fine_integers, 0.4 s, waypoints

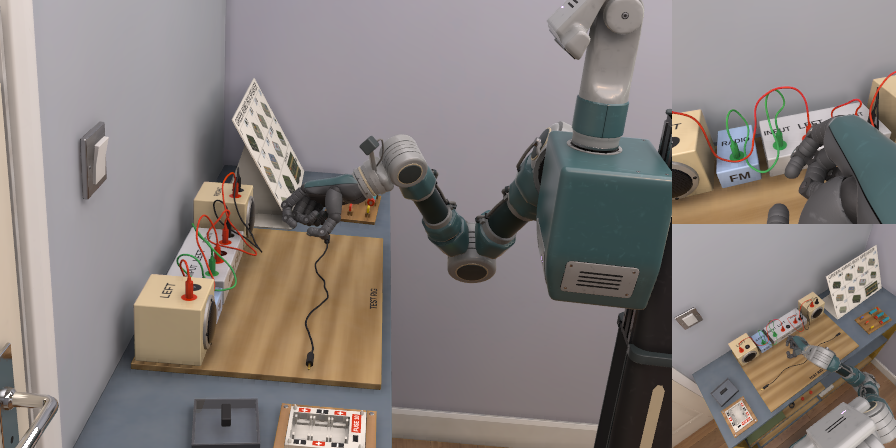R 504 -101 165, 35 55 -76, 89 -45 9, 13, tips 17 27 107, 17 67 108, 7 43 74, -10 41 66, -21 39 59. Base. Camera 296 1306 776, 10 -92 -38, -99 -13 6
50430,-10086,16494,-22810,-14487,-9057,1274,1750,2733,10667,1725,6688,10762,658,4325,7401,-964,4060,6561,-2150,3925,5935,0,0,0

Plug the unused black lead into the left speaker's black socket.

44663,2619,11269,-20269,-18251,-6235,1304,1715,2727,10629,1709,6640,10742,658,4324,7330,-967,4061,6522,-2135,3931,5905,-13,-5,-2
